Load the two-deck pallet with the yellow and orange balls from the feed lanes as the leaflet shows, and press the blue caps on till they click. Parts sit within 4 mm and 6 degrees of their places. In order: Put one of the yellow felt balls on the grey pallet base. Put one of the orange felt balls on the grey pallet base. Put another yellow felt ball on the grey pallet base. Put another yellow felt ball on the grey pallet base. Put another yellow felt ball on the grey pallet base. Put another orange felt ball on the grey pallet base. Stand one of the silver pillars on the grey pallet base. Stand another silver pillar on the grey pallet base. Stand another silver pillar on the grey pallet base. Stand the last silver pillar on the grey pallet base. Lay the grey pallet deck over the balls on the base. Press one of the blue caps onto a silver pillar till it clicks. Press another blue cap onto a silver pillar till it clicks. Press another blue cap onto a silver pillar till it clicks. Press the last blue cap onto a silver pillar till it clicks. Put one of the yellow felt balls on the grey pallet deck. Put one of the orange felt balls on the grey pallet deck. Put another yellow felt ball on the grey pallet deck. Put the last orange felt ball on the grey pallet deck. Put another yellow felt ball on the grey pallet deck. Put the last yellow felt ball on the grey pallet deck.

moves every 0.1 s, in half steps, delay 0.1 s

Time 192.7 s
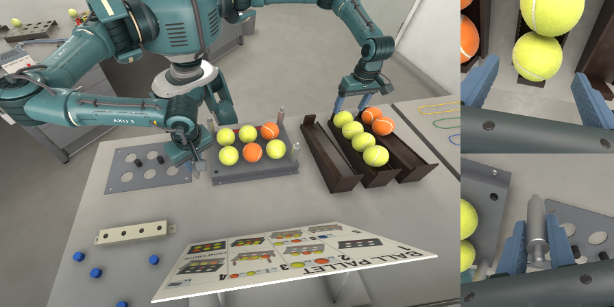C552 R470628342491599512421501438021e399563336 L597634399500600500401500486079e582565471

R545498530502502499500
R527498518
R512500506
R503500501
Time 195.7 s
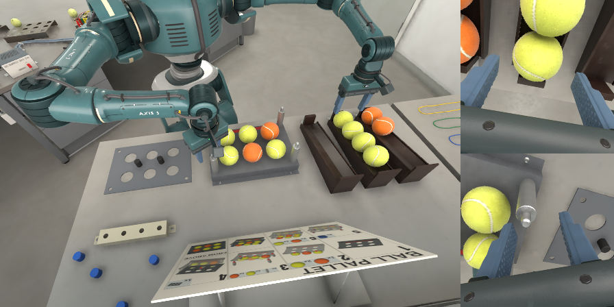C552 R475629350492599513419501441052e407563335 L597634399500600500401500486079e582566471

R403520525513526508540
R399524526516528509540
R397528527517528508536
R400528528517528508500
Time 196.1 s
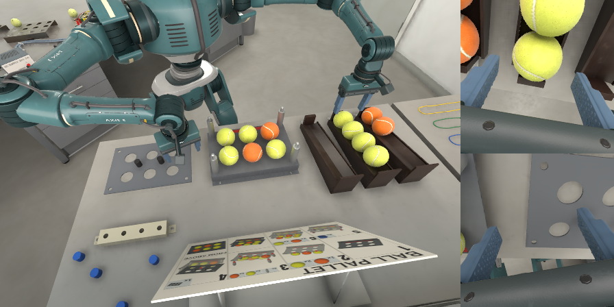C552 R454633355490596524409501458088e388565339 L597634399500600500401500486079e582566471

R402528526516528506500
R403528525516528506500
R408526525515524504500
R420522521512520504500
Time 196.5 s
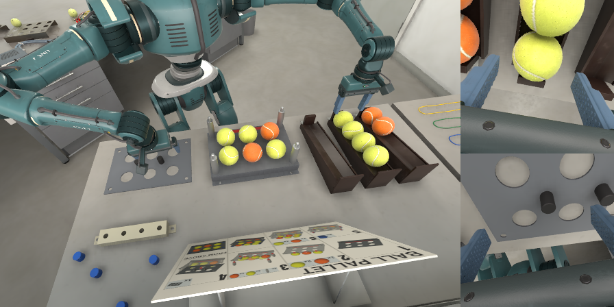C552 R432639361492592538402501479110e367567349 L597634399500600500401500486079e582566471

R440516515508514502500
R461510510504506502500
R479506505
R492502503
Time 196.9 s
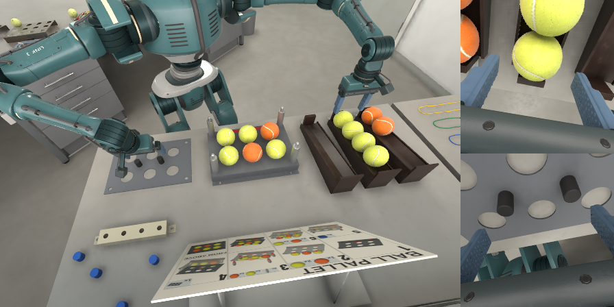C552 R420643364495590543401500487110e355567359 L597634399500600500401500486079e582566471

R498500501
hold
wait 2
R501512497
R501524497
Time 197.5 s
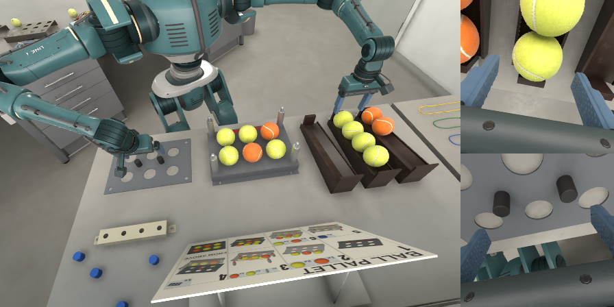C552 R420643364494590543401500487110e354567359 L597634399500600500401500486079e582566471

R499538498
R500546500
R502540499
R502526499
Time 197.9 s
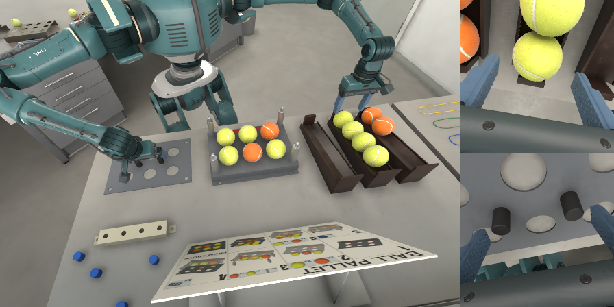C552 R420650364494590543401500487110e357568357 L597634399500600500401500486079e582566471

R500512500
hold
hold
R500500500500500500460
